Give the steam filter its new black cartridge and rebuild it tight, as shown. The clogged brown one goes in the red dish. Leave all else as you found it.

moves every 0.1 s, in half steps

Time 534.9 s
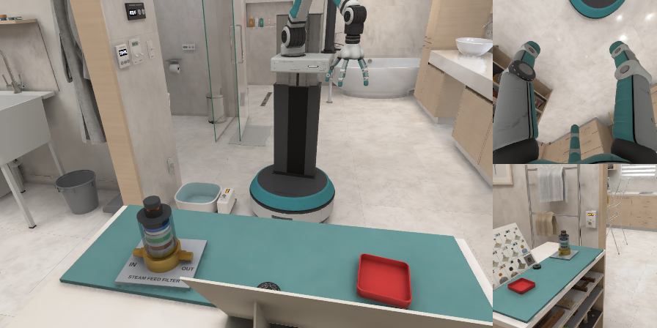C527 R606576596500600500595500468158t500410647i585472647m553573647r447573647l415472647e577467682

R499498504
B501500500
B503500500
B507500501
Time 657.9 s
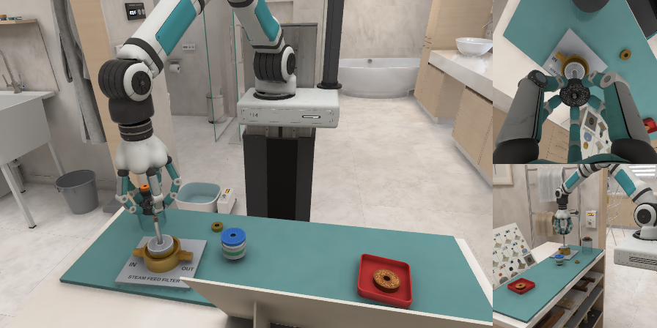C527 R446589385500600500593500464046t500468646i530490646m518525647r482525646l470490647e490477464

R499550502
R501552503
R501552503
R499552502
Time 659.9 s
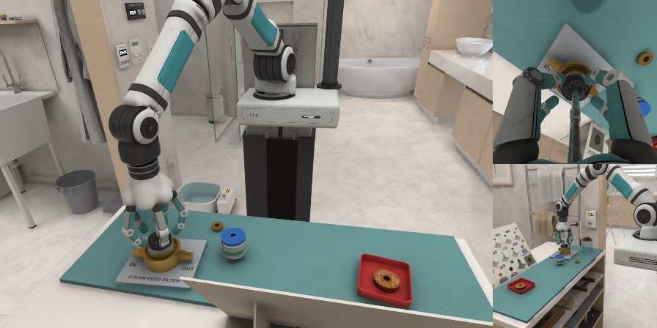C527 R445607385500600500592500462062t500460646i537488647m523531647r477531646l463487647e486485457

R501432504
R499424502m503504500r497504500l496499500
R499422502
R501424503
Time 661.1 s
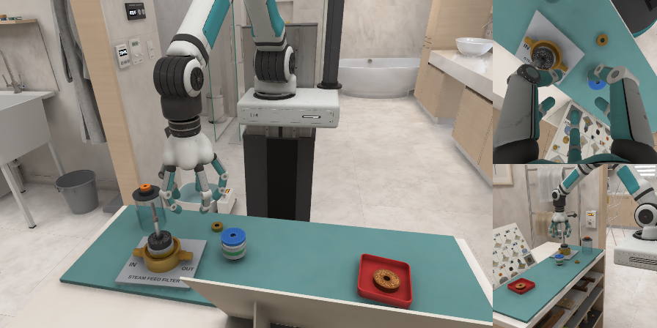C527 R470590388499600500593501463074t500455646i543486647m526537647r474536646l457486647e500470468

R573564511501498498500
R566568511
R558566510
R544554507498498499500
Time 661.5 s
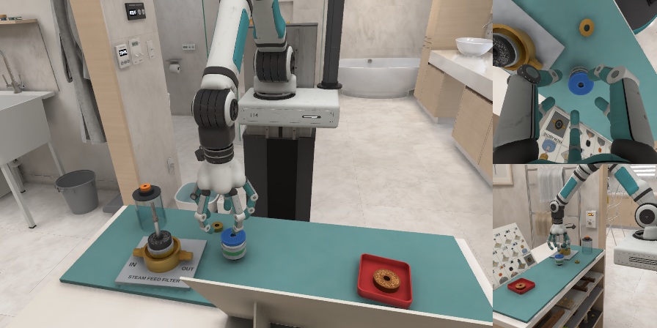C527 R484605390500600500593500464074t500455646i543486647m526537647r474536646l457486647e504473463

R528538506
R511518504
R501504503
hold
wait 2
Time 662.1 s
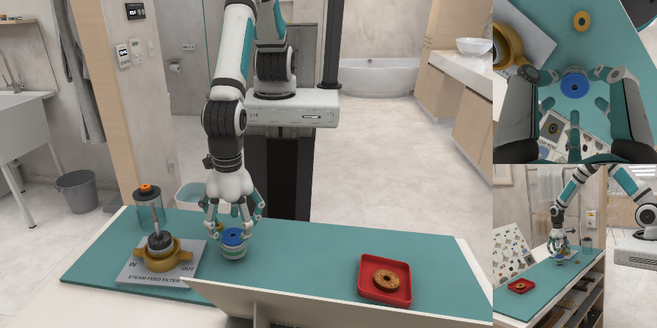C527 R487609390500600500593500464074t500455646i543486647m526537647r474536646l457486647e505474461

R499512502
R499530502
R499542502
R499550502
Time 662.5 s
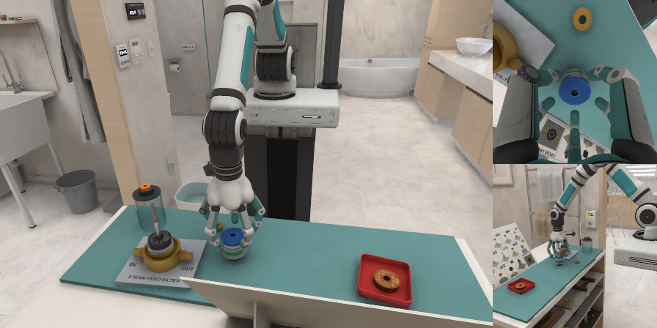C527 R487615390500600500593500464074t500455646i543486647m526537647r474536646l457486647e504477458

R499550504
R499544504
R499532502
R499520502
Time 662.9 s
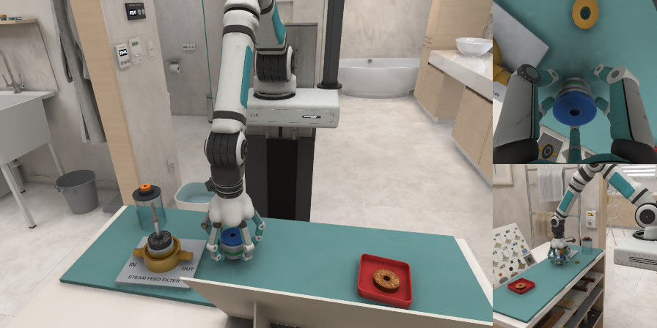C527 R487625390500600500593500464074t500455646i543486647m526537647r474536646l457486647e503483453

hold
hold
hold
Rt500502500i497501500m498497500r502497500l503501500
Rt500506500i493502500m496494500r504495500l507502500
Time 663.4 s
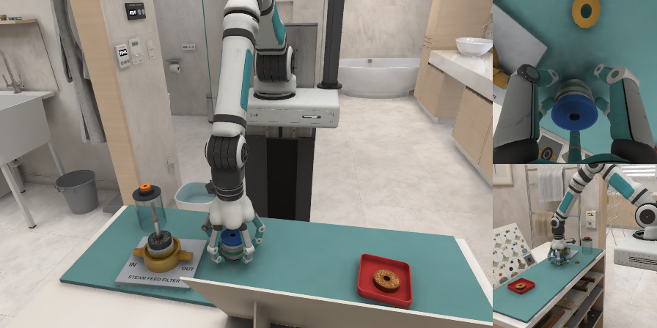C527 R487626390500600500593500464073t500456646i543486647m526536647r474536646l458486647e503483452

Rt500509500i490503500m494492500r506492500l510503500
Rt500510500i490503500m496494500r506492500l506502500
Rt500502500i495502499m497495499r503496499l505502499
Ri499500500m499499500r500501500l501501500
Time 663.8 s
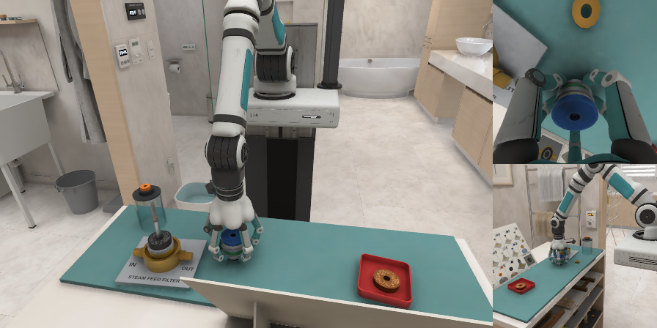C527 R487626390500600500593500464055t500464646i533489647m521528647r479529647l466489647e503483452

Rm498497500r500501500l504501500
Rt500504500i495502499m497496499r503495499l505502499
Rt500508498i490503497m494492497r506491497l509503497
R497500503t500510497i486505495m492490495r508488495l512504495
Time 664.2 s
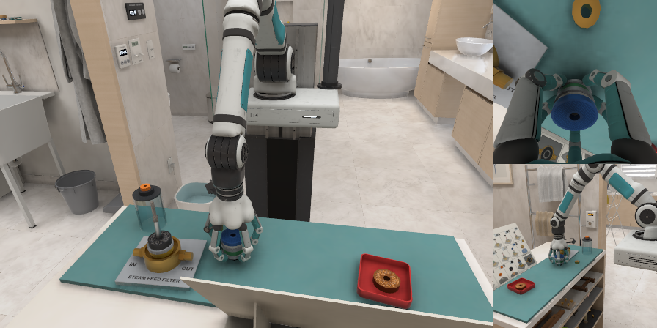C527 R487626390500600500593500464053t500465646i532489647m520527647r480528646l467489647e503483452

R497490503i487504495l512504495
R499472502
R499448502
R497424501
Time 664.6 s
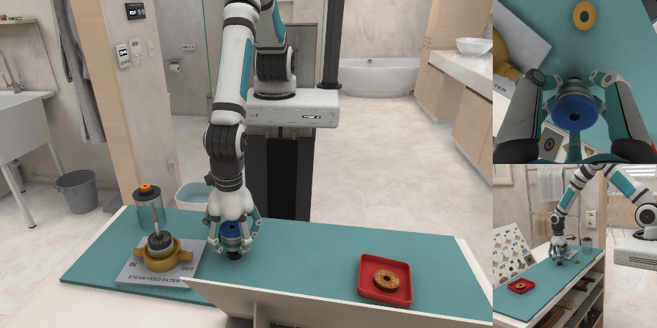C527 R487618390500600500593500464052t500465646i532490646m519527646r480528646l468489646e503480455

R491410501r508490496
R483406500
R473408499
R463410497
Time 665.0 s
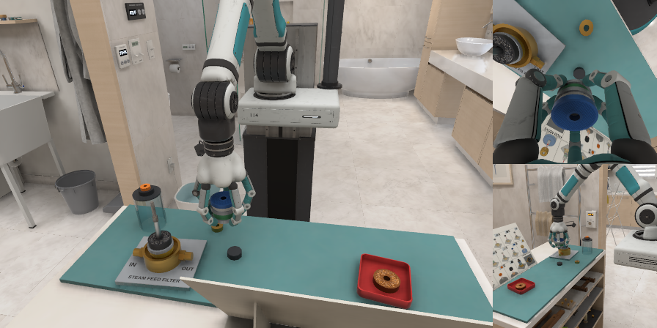C527 R482597390500600499593500464052t500466646i532490646m519527646r480528646l468489646e505471465

R451418495
R436430494
R422446493
R412464492
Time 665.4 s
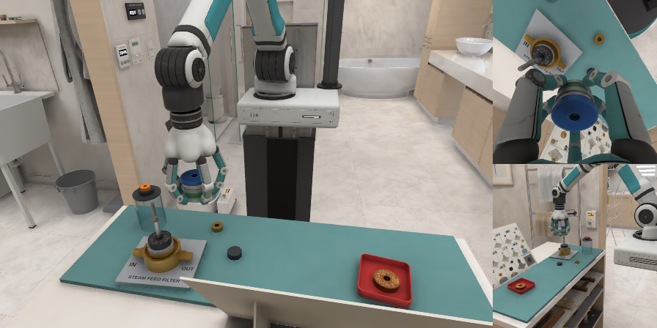C527 R467583388500600499593500464052t500465646i532490646m519527646r480528646l468489646e501469470

R409478493
R409488493
R420496493i487503495l511505495
R440498496
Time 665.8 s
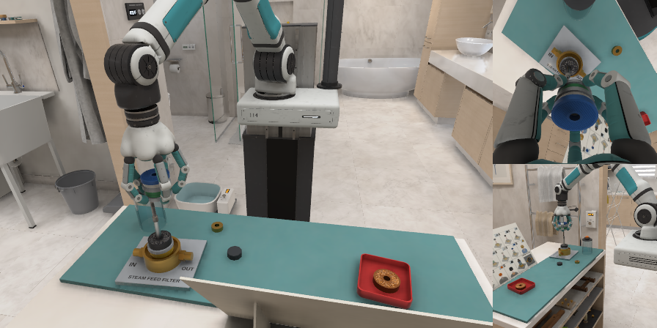C527 R448582386501600500593499464052t500466646i532490646m520527646r480528646l468489646e493474467

R465498498
hold
hold
hold
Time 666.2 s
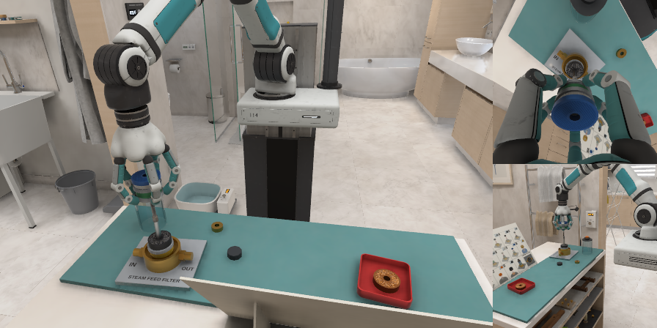C527 R445582385500600500593500464052t500466646i532490646m520527646r480528646l468489646e491475466

hold
R499512502
R502526501
R502526501
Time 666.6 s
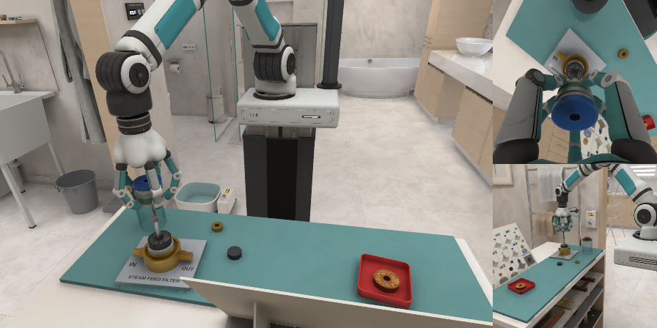C527 R446586385500600500593500464052t500466646i532490646m520527646r480528646l468489646e490476465

R501520503
R499526502
R499536502
R499544502
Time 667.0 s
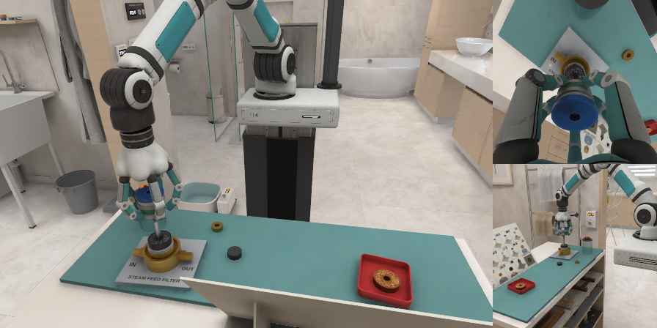C527 R446593385500600500593500464052t500466646i532490646m520527646r480528646l468489646e489478463

R501548503
R501548503
R499548502
R499546502m494491496l510505496
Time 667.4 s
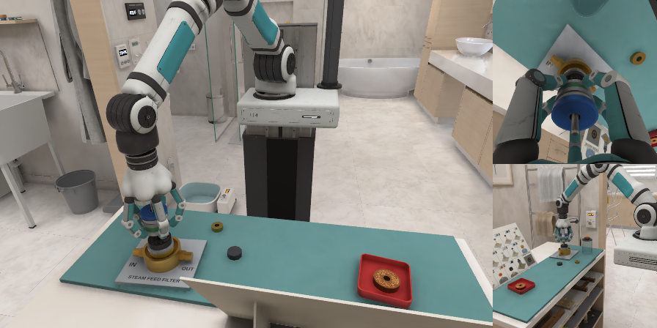C527 R446604385500600500593500464052t500466646i532490646m520527646r480528646l468489646e487483459

R501540503
R501530503
R501518503
hold
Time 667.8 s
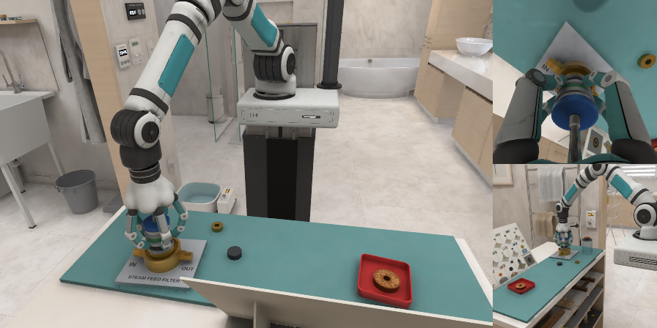C527 R446610385500600500593500464052t500466646i532489646m520527646r480528646l468490646e486486457

R499500502
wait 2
Rt500504499i494502498m496495498r504495498l505502499
R499500502500498500500t500501500i499500500m500499500r500499500l501500500
Rt500499500i501500500m500501500r500501500l499500500
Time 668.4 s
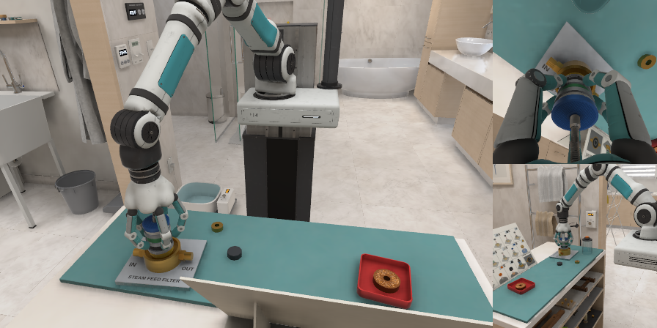C527 R446610385500600500594500465054t500465646i533489647m521528647r480529646l467489647e485486457

R501500503500498500500m500501500r500501500
Rt500499500i501500500m500501500r500501500l499500500
R499496502500498500500t500499500i501499500m501501500r499501500l499500500
R499484502t500495500i505498500m503504500r497504500l495498500
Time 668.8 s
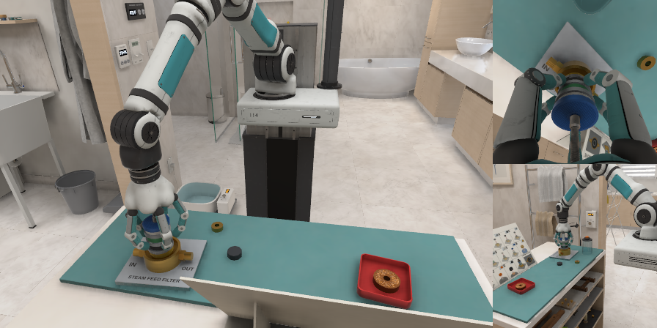C527 R446610385500600500594500466057t500463646i535489647m521529647r479531647l465489646e486486457

R499470502t500494500i506498500m504505500r496504500l494498500
R501450503t500496500r497503500
R501434503l498499500
R501426503
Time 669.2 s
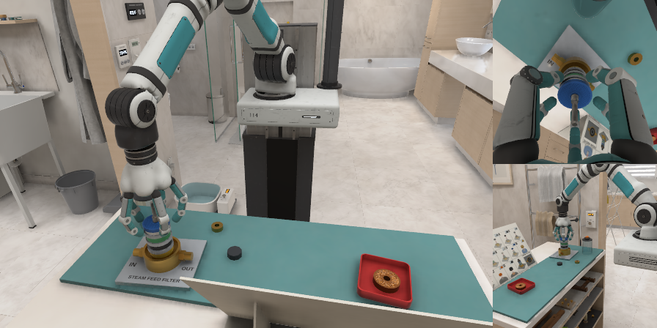C527 R446598385500600500594500466067t500458646i540487647m525534647r476534647l460487647e488482460

R499426502
R500426500
R503428503
R514438515500498500500
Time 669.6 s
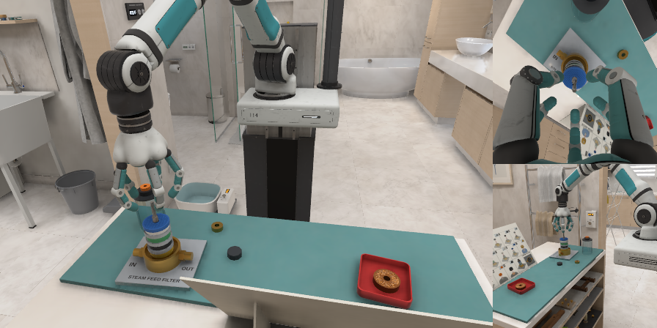C527 R446582386500600500594500467068t500458646i540487647m525534647r476534647l460487647e491476465

R525456530500496500500
R543484547500492500500
R557512561500490500500
R560536564501488498500
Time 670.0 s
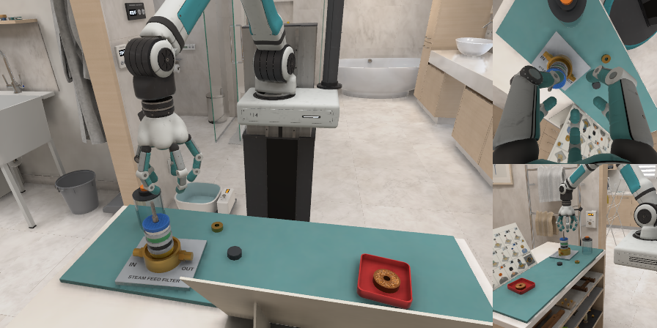C527 R457581397500600499596500473068t500458646i540487647m525534647r476534647l460487647e497468474

R553552559501488498500
R547564553500488500500
R543572547502488501500
R538578541500488500500
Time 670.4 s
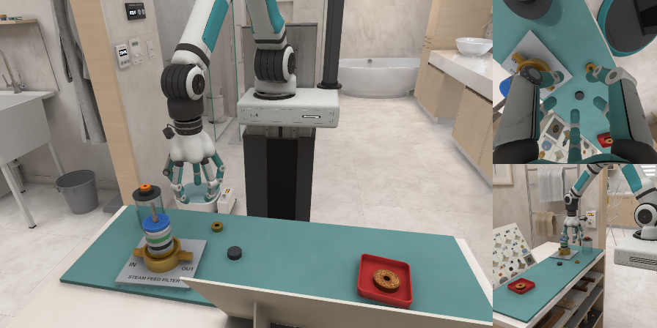C527 R467597408500600500598500482068t500458646i540487647m525534647r476534647l460487647e500465476

R533582537500488500500
R530582536500488500500
R525578530500490500500
R518562521500494500500
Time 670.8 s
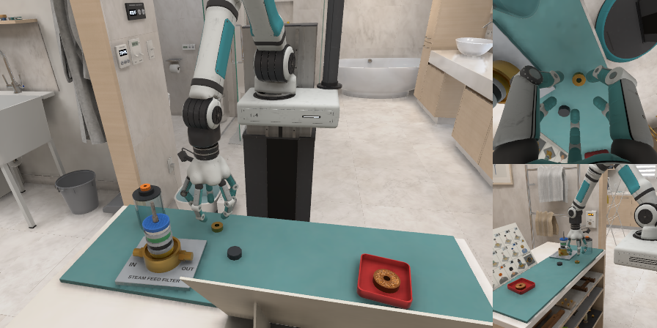C527 R473615415500600500599500490068t500458646i540487647m525534647r476534647l460487647e498469470

R512542515
R506520508
R501506504
hold
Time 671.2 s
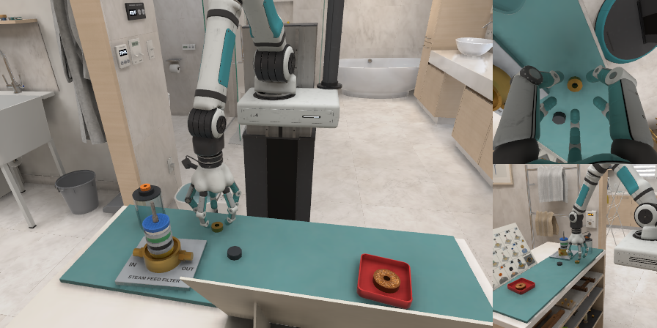C527 R474619416500600500600500490068t500458646i540487647m525534647r476534647l460487647e497472467

hold
R499510502t500501500i498501500m498498500r501498500l502501500
R499522502t500505500i495502500m496496500r503495500l505502500
R499530502t500508500i491503500m495493500r505493500l508503500
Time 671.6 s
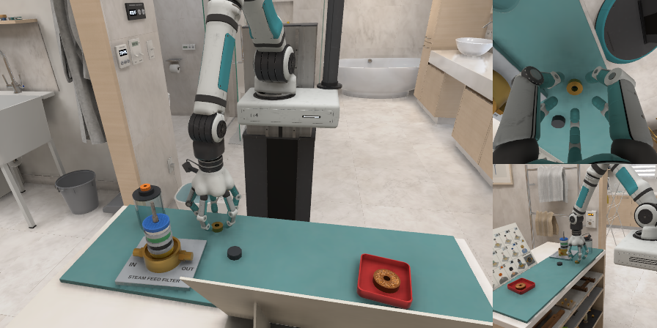C527 R474623416500600500600500490061t500461646i537488647m523531647r477531647l463488647e497473466

R499532502t500510500i490503500m494491500r506491500l510503500
R499526502t500505500i495501500m497495500r503496500l505501500
R499516502t500505500i495501500m497496500r503496500l505501500
R499506502t500502499i495501498m497497498r503497498l504501498
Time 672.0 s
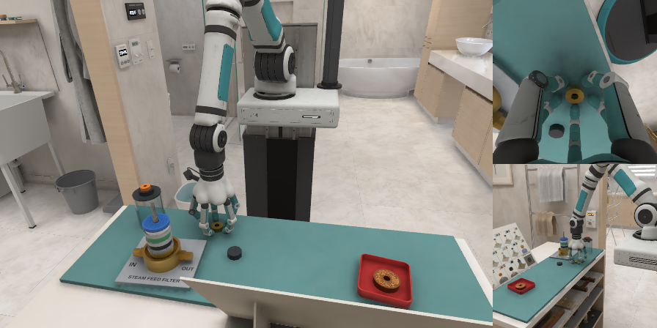C527 R474628416500600500600500490045t500470646i529490647m518525647r482525647l471490647e495477462

Rt500506498i491503497m494493497r506492497l508503497
Rt500508497i488504495m492489495r508489495l512504495
hold
Rt500498502i504499503m503503503r497504503l496499503
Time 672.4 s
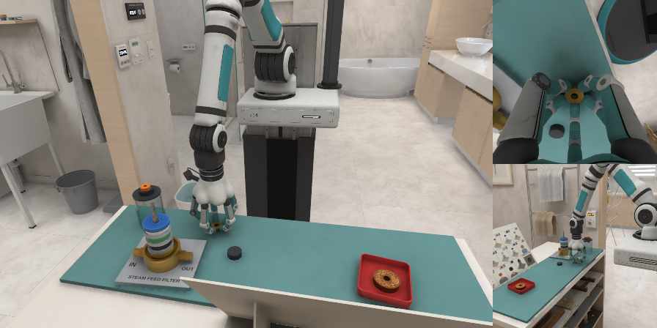C527 R474628416500600500600500490028t500476644i521493644m512517644r487517644l479493643e495477462

Rt500495503i504499503m503504503r497504503l495499503
Rt500501500i496502499m498497499r502497499l503501499
Rt500511495i485505492m491487492r509487492l515505493
Rt500515493i481507489m488484489r512483489l519506490
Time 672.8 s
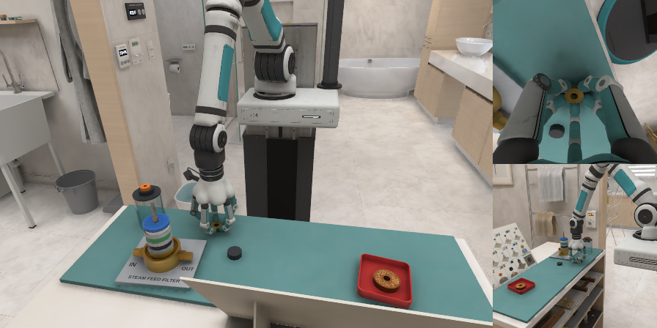C527 R474628416500600500600500490026t500477644i520493644m512516644r488517644l479493644e495477462

Rt500497502i502499502m502503502r498503502l497499502
Rt500501499i495501498m498497499r502497499l504502498
Rt500508497i487504494m493491495r507490495l512505494
R499496502t500512494i482506490m489486491r510485491l517506491
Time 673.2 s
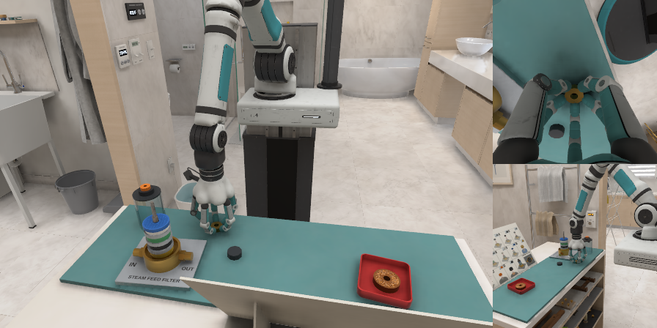C527 R474628416500600500600500490026t500477645i520493645m512516644r488517644l479493645e495477462

R499482502m490487491
R499462502500498500500r509487491l516506491
R498436499500490500500t500510495
R495416496501484498500
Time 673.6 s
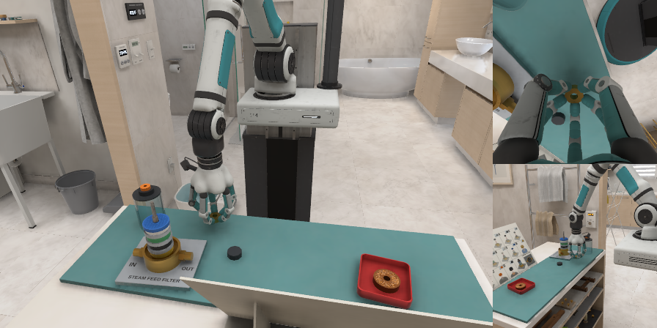C527 R474617415500600500600500495025t500478645i520494645m511516644r488516644l479493644e497472467

R489408490501476498500i484504491
R481408483500468500500
R473412474500466500500
R467418467500466500500
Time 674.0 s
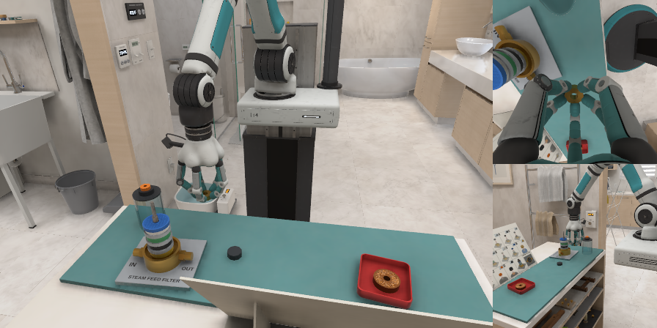C527 R469598410500600500598500519025t500478645i520494645m511516644r489516644l479493644e501465477

R459424460500466500500
R452432455500468500500
R446442449501468498500
R442452441500466500500
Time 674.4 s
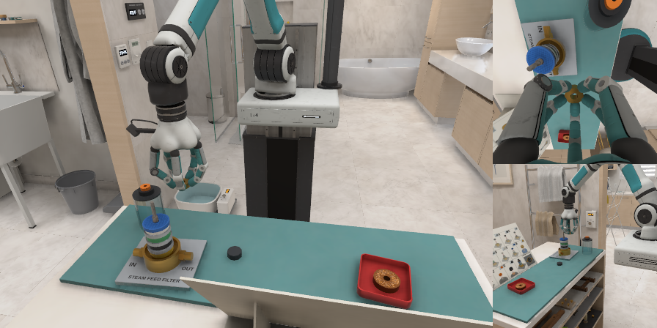C527 R458583399501600500590499544025t500478645i520494645m511515644r489516644l479493644e498466476

R441468439500468500500
R442482441500472500500
R453496454500482500500
R466502469499492502500
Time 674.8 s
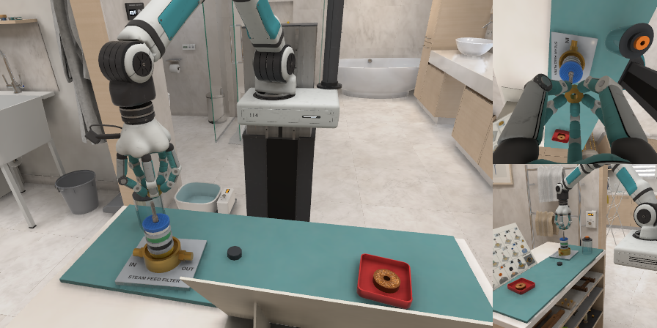C527 R447581387501600501581499559025t500478645i520494645m511515644r489516644l479493644e492473467

R483502488
R496500499
hold
R501498503498500499500
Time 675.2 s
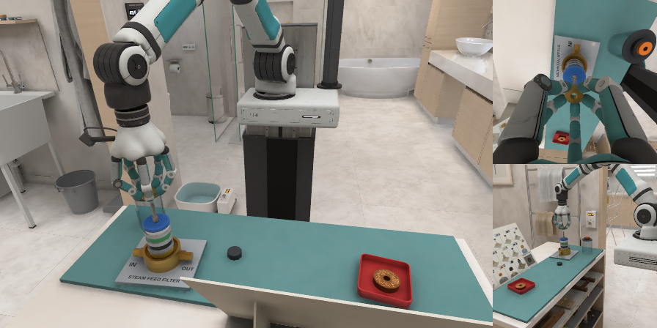C527 R446581385500600500581500559025t500478645i520494645m511515644r489516644l479493644e491475466

hold
Rm491488492r508486492l516507491
R499500502
R499510502
R501520503
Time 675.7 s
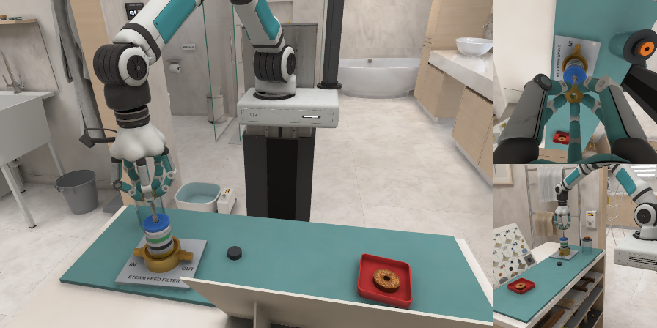C527 R445582385500600500581500559025t500478645i520494645m511516644r488516644l479493644e491475466

R501526504
R501528503
R499536502
R499544502
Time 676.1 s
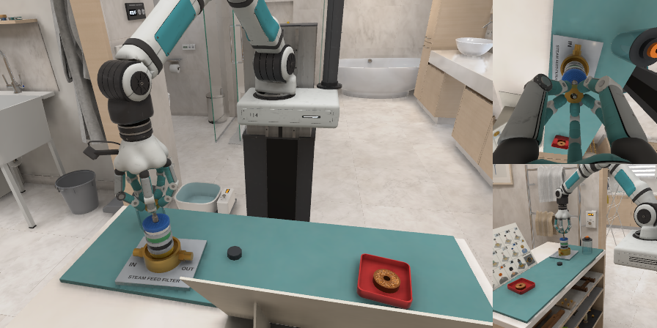C527 R446589385500600500581500559025t500478645i520494645m511516644r488516645l479493644e489478464

R501538503
R501522503
R499508502
R499502502
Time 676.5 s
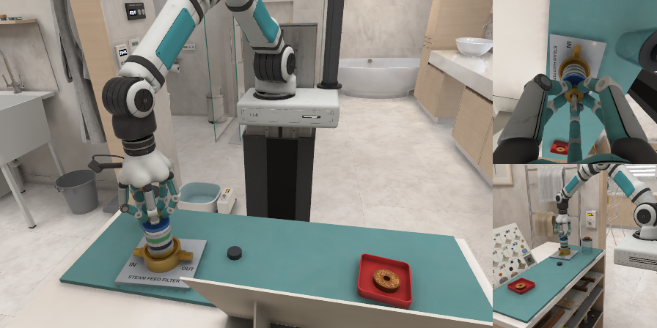C527 R446596386501600500581500559025t500478645i520494645m512516644r488516645l479493644e488480462

hold
hold
R499498502500544500500
R499498502500588500500
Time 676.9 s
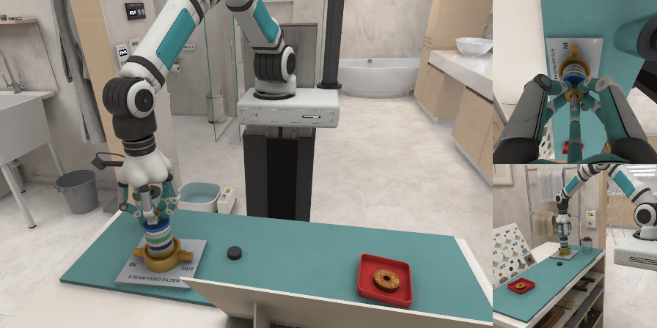C527 R446596386500600500592500539025t500478645i520494645m512516644r488517645l479493644e488480462

R499498502500602500500i484504491r508485490
R499498502500602500500
R499498502500604500500
R499498502500604500500
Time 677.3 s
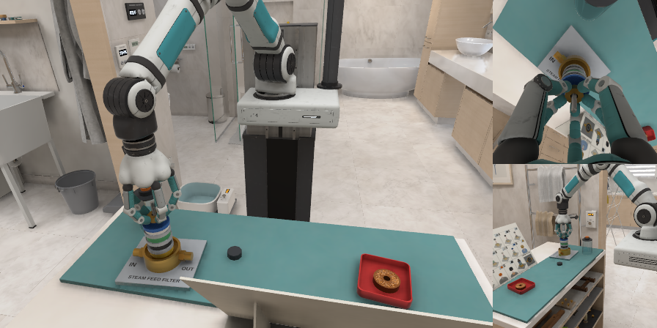C527 R446596385500600500592500461025t500478645i520493645m512516644r489516644l479493644e488480462

R499498502500602500500
R499498502500602500500
R499498502500604500500
R499498502500604500500
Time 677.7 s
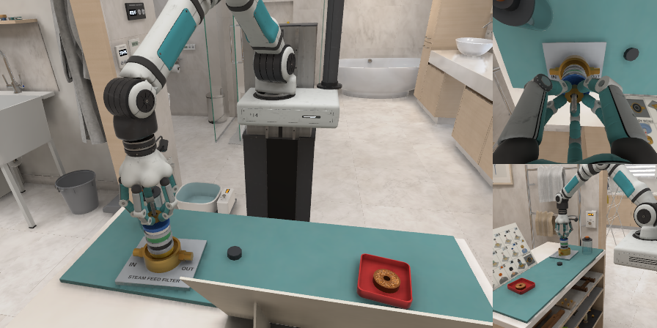C527 R446596385500600500537500407025t500478645i520493645m512516644r489516644l479493644e489480462

R499498504500604500500
R499498504500604500500
R499498504500602500500
R499498504498602499500
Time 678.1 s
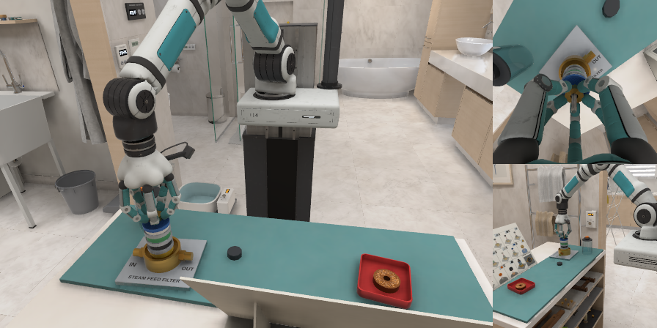C527 R446596385499600500460500408025t500478645i520493645m512516644r489516644l479493644e488480461

R501498503498604499500
R501498503500604500500
R501498503500602500500
R501498503500602500500
